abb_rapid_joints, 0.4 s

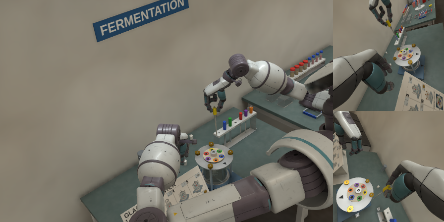R joints 70 33 -43 112 60 -89 16, 665 -46 414, 0 0 -100, 73 68 0, 3, tips 22 43 153, 26 75 155, 9 56 78. L joints 82 71 -71 122 82 -56 2, 580 243 332, 0 1 -100, -67 74 1, 30, tips 22 -33 153, 34 -84 155, 9 -83 154. Torso joints 543. Base. Camera -386 929 1378, 70 -46 -55, -61 -78 -12
T_ROB_R: MoveAbsJ [70.4,33.0,-42.6,112.0,60.5,-88.8,15.7], vmax, fine, tool0;
T_ROB_R: g_MoveTo 2.6;
T_ROB_R: Set_thumb [22.3,42.7,152.6];
T_ROB_R: Set_index [25.6,75.2,154.6];
T_ROB_R: Set_middle [8.8,56.4,78.4];
T_ROB_L: MoveAbsJ [81.6,71.1,-71.2,121.9,81.9,-55.9,2.3], vmax, fine, tool0;
T_ROB_L: g_MoveTo 30.4;
T_ROB_L: Set_thumb [21.5,-32.7,153.3];
T_ROB_L: Set_index [34.1,-83.5,154.6];
T_ROB_L: Set_middle [9.4,-83.5,154.1];
Set_torso [543.1];
Set_base [0.0,0.0,0.0];

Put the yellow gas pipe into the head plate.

T_ROB_R: MoveAbsJ [68.0,29.5,-46.2,113.7,56.1,-87.2,17.9], vmax, fine, tool0;
T_ROB_R: g_MoveTo 0.0;
T_ROB_R: Set_thumb [27.3,63.7,145.6];
T_ROB_R: Set_index [27.8,55.0,147.2];
T_ROB_R: Set_middle [8.9,56.4,78.3];
T_ROB_L: g_MoveTo 30.6;
T_ROB_L: Set_thumb [21.3,-32.5,153.3];
T_ROB_L: Set_index [33.3,-84.0,155.1];
T_ROB_L: Set_middle [8.8,-83.4,153.8];
